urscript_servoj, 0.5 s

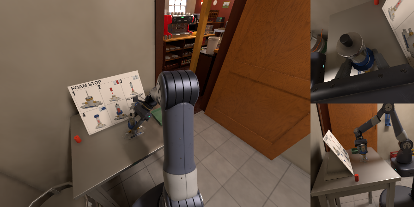R joints 15 33 88 -137 -85 -127, 466 52 73, -12 74 -67, 99 15 -1, 54. Torso joints 403. Camera 19 117 580, 70 -33 -63, -43 -91 0
servoj([0.2558, 0.5734, 1.5347, -2.3877, -1.4862, -2.2252])
rq_move(129)
set_torso([0.403])

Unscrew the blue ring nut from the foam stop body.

servoj([0.2549, 0.5821, 1.5365, -2.3860, -1.4775, -2.2310])
rq_move(97)
